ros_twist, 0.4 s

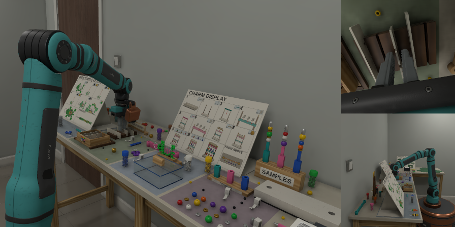R 639 293 840, 0 -1 -100, 100 -8 0, 14. Base. Camera -167 -714 1233, 74 63 -23, 65 -76 5

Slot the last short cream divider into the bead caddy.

twist: {linear: {x: 0.000, y: 0.000, z: -0.006}, angular: {x: 0.00, y: 0.00, z: 0.00}}
gripper: {position: 0.014}
cmd_vel: {linear: {x: 0.000, y: 0.000}, angular: {z: 0.000}}
